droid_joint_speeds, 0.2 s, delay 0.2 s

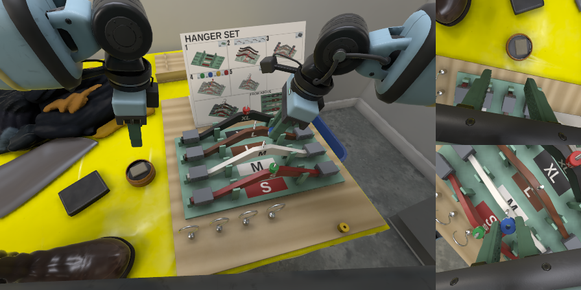R joints 125 44 -94 108 -82 75 -13, 502 -149 193, 6 24 -97, 97 -24 -1, 21. L joints 129 31 -93 103 98 -103 -7, 479 160 225, -4 22 -98, 98 20 0, 48. Torso joints 388. Base. Head -2 52. Camera 196 -3 533, 61 -2 -79, -4 -100 0

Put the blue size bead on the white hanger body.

[-0.05, -0.10, -0.02, -0.04, -0.06, -0.05, 0.06, 1.00, 0.00, 0.00, 0.00, 0.00, 0.00, 0.00, 0.00, 0.56, -0.001, 0.000, 0.000, 0.00, 0.00, 0.00]
